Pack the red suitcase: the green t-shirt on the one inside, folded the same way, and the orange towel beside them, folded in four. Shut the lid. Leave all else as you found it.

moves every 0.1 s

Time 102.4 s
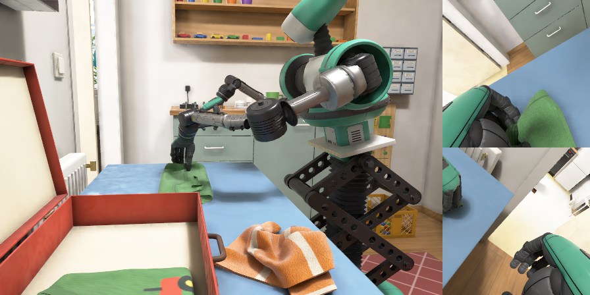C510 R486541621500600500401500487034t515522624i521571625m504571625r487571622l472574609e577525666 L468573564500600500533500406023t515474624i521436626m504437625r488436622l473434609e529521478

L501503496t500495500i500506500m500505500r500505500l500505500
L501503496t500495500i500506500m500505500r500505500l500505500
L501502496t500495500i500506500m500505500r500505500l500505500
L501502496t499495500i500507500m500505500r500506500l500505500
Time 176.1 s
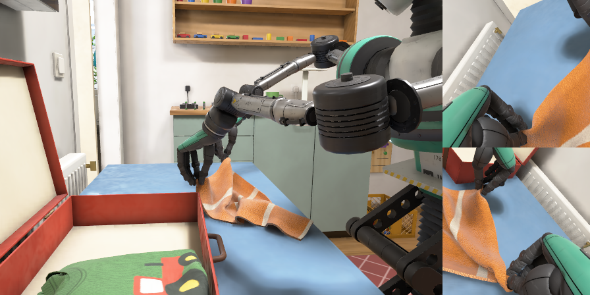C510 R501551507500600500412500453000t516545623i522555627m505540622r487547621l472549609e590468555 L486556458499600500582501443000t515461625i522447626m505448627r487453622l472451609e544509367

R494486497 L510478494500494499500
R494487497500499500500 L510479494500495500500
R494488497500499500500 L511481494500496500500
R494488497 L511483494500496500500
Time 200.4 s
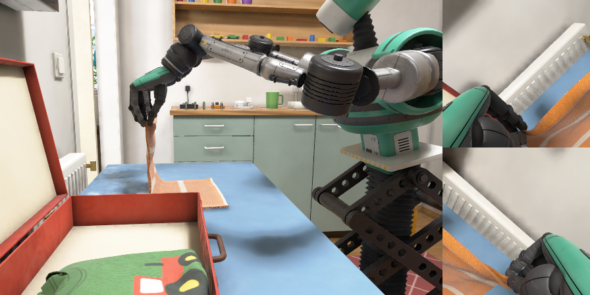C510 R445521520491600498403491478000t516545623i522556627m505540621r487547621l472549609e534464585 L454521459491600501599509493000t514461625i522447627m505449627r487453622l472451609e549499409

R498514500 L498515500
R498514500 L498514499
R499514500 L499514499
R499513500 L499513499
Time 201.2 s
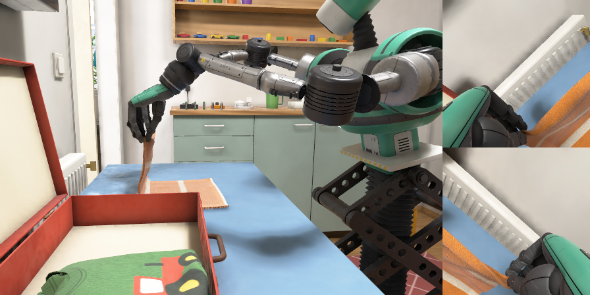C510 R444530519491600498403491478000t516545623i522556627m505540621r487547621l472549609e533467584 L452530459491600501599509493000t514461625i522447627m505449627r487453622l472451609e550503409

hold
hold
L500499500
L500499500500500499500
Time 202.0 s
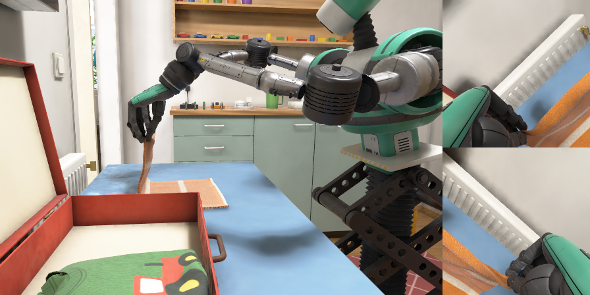C510 R444530519491600498403491478000t516545623i522556627m505540621r487547621l472549609e533467584 L453530459491600501599509493000t514461625i522447627m505449627r487453622l472451609e550503410

R506505500500500501500 L507504500e504500493
R508507500 L510506500500498502500
R509508500500500502500 L510505500501498502500
R509508500500500503500 L512508501500497502500
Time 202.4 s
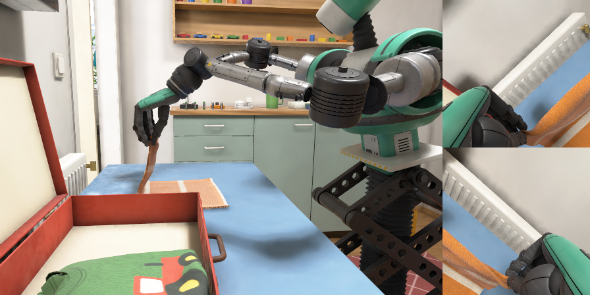C510 R447534519489599498403489478000t516545623i522556627m505540621r487547621l472549609e533467586 L456533459489599501599511495000t514461625i522447627m505449627r487453622l472451609e552504406

R510510500 L512508500500497502500
R511510500499500502500 L513509500500497502500
R513511500 L514509500500497501500
R514511501499500502500 L515510501500498501500
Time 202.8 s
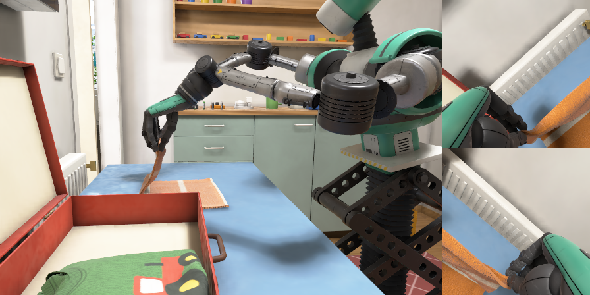C510 R451538519486599497404486478000t516545623i522556627m505540621r487547621l472549609e535468588 L461536459486599500599514499000t514461625i522447627m505449627r487453622l472451609e555506403

R515510501 L516511501
R516510502 L516511501500500501500
R516510502500500501500 L516511502500500501500
R517512503 L517512503500500501500
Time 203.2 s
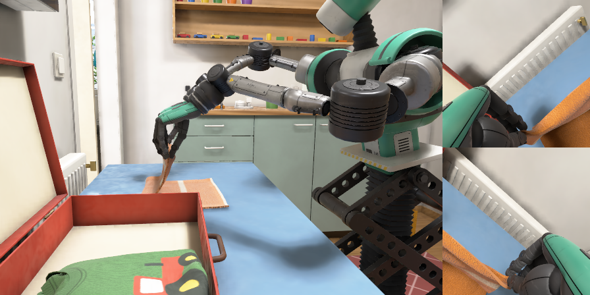C510 R457542520484599496404484478000t516545623i522556627m505540621r487547621l472549609e536469592 L468541460485599500599515500000t514461625i522447627m505449627r487453622l472451609e559509400

R517512503500500501500 L517513503500500501500
R517513503 L518513503500500501500
R517512502 L517513503500500501500e510503492
R517513502 L517513502500500501500
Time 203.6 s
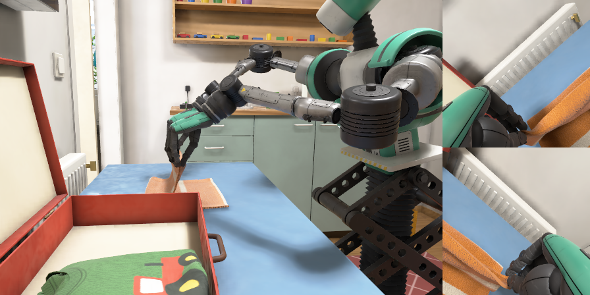C510 R464547521483599496404483478000t516545623i522556627m505540621r487547621l472549609e538471595 L474546461483599500599517500000t514461625i522447627m505449627r487453622l472451609e563512397

R517512502 L517513502
R517514502 L518514502
R516513502 L517513502
R515513502 L516513502
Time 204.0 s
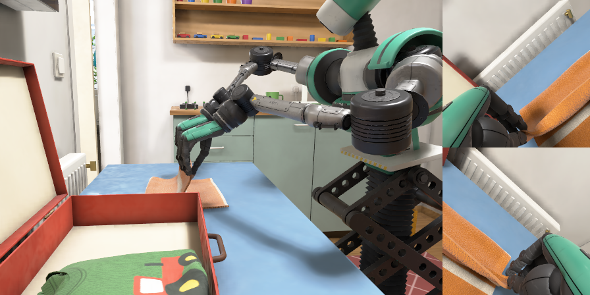C510 R470552522484599496404483478000t516545623i522556627m505540621r487547621l472549609e539473598 L481552462483598500598517500000t514461625i522447627m505449627r487453622l472451609e567514394

R515512502 L515513502
R515512502 L515513502
R514512502 L515513502
R513511502e501501502 L514512502500500499500
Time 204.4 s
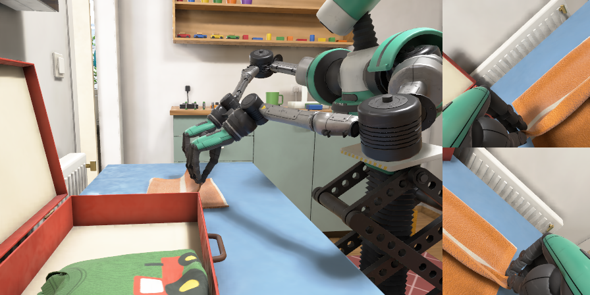C510 R476558523484599496404483478000t516545623i522556627m505540621r487547621l472549609e539475600 L487557463483599500599517499000t514461625i522447627m505449627r487453622l472451609e570516393

R512510502e500498499 L513511502
R512509501500500499500 L512510502500500498500
R511509501 L511510501
R510510502500501498500 L510509501
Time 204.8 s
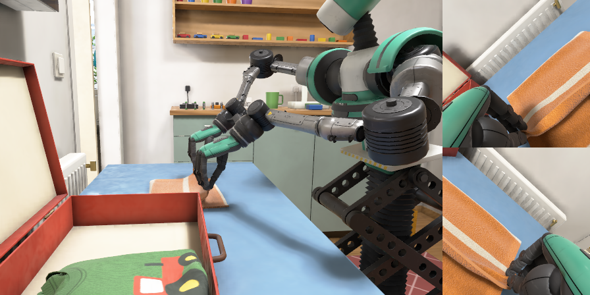C510 R481562524485599496404484478000t516545623i522556627m505540621r487547621l472549609e540475600 L492561463485599500599515499000t514461625i522447627m505449627r487453622l472451609e572517392

R509508502 L509508501500500499500
R508507501501500499500 L509508502
R507506500 L507507501500500499500
R505504500500500499500
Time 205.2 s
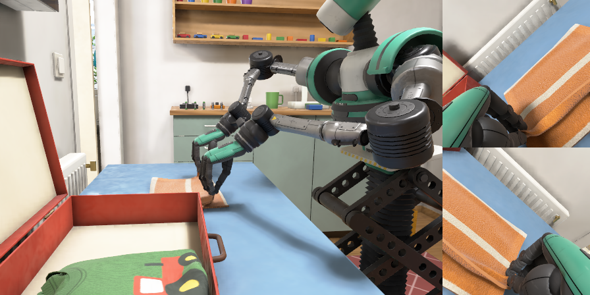C510 R483564524486599497404486478000t516545623i522556627m505540621r487547621l472549609e539477600 L495564464486599500599514499000t514461625i522447627m505449627r487453622l472451609e574519391

L502501500
hold
hold
L500499500
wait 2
L499499500
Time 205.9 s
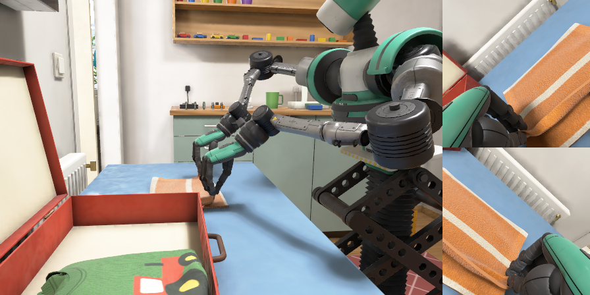C510 R484565524487599497403486478000t516545623i522556627m505540621r487547621l472549609e540477601 L495565464486599500599514499000t514461625i522447627m505449627r487453622l472451609e574519391

hold
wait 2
R501502500500500499500 L502502500500499499500
R502504501501501498500 L503504500500498498500
R504506501501501497500 L504506501500498497500
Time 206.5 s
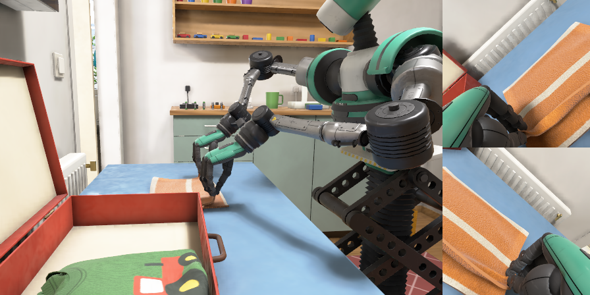C510 R484565524488599497403487479000t516545623i522556627m505540621r487547621l472549609e539477600 L496565464487599500599513500000t514461625i522447627m505449627r487453622l472451609e574519392

R504506501501501497500 L505507501500498496500e496499501
R504507500501501497500 L505508501500498496500
R504507500501502497500 L505507500500498496500
R504506500500502497500 L504506501500498497500
